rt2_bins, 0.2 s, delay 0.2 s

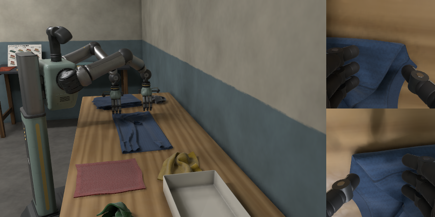R 625 -70 56, -3 -5 -100, -34 -94 6, 55, tips 0 -37 145, 23 36 147, 0 36 147, -23 35 147. L 427 13 42, -2 -5 -100, 34 94 -6, 55, tips 0 37 145, 23 -36 147, 0 -36 147, -23 -36 146. Base. Camera -361 -1896 674, 50 82 -29, 85 -52 0

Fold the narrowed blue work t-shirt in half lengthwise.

0 128 128 124 128 128 128 142 128 128 128 128 128 128 128 128 128 128 128 128 128 128 127 128 128 128 144 128 128 128 128 128 128 128 128 128 128 128 128 128 128 128
